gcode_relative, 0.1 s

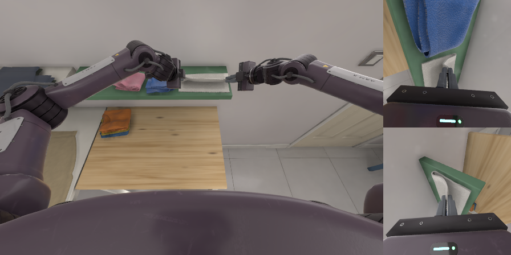R 662 -175 403, 58 54 -61, -73 0 -68, 3. L 674 49 404, 66 -23 -71, 73 0 68, 3. Base. Head 0 58. Camera 127 -1 844, 53 0 -85, 0 -100 0

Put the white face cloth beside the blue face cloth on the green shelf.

T1 G91 G1 X-2.8 Y-0.3 Z-5.3 A0.0 B0.0 C0.0 S5.5
T2 G91 G1 X-2.6 Y-0.3 Z-4.3 A0.0 B0.0 C0.0 S0.3
